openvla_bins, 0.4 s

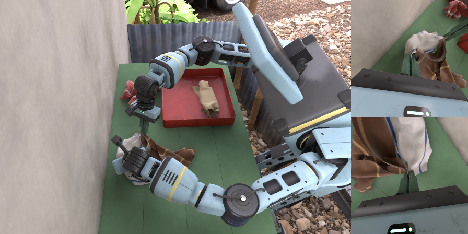R -128 55 1179, -11 81 58, -89 -34 30, 3. L -180 155 1041, -33 11 94, 86 -38 35, 2. Base. Camera 974, 0 -68 -73

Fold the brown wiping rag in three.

135 101 96 127 104 114 3 148 123 96 130 139 149 7 128 128 128
